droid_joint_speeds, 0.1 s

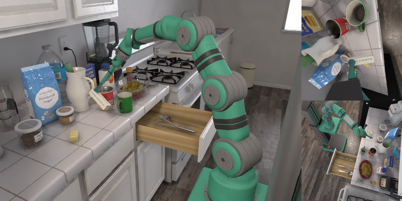R joints 27 22 8 76 20 68 35, 740 -174 1102, 53 32 -79, -85 22 -48, 0. Torso joints 527. Camera 1 684 1553, 42 -81 -42, -89 -45 -2

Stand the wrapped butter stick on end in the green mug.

[0.35, -0.19, 0.17, 0.21, 0.86, 0.01, -1.05, 1.00, 0.000]
